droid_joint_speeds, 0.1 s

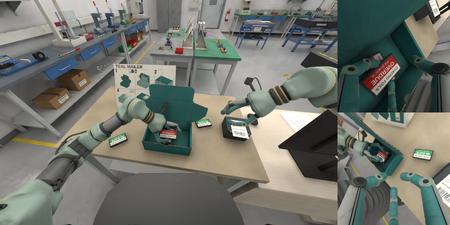R joints 60 70 -42 119 -98 89 -64, 431 -247 237, 20 62 -76, -4 -77 -64, 35, tips 0 -26 147, 22 13 147, -22 13 147. L joints 49 27 -52 109 -132 92 -64, 453 -15 80, 0 -65 -76, -19 -75 64, 73, tips 0 49 147, 33 -27 145, -33 -26 145. Torso joints 392. Base. Head 0 45. Camera 107 -2 580, 70 0 -71, 0 -100 0

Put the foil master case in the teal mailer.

[0.00, 0.00, 0.00, 0.00, 0.00, 0.00, 0.00, 0.75, 0.000, 0.000, 0.000, 0.000, 0.000, 0.000, 0.000, 0.000, 0.000, 0.00, 0.00, 0.00, 0.00, 0.00, 0.00, 0.00, 0.50, 0.000, 0.000, 0.000, 0.020, 0.006, 0.011, -0.014, 0.002, 0.010, 0.000, 0.000, 0.000, 0.00, 0.00, 0.00]
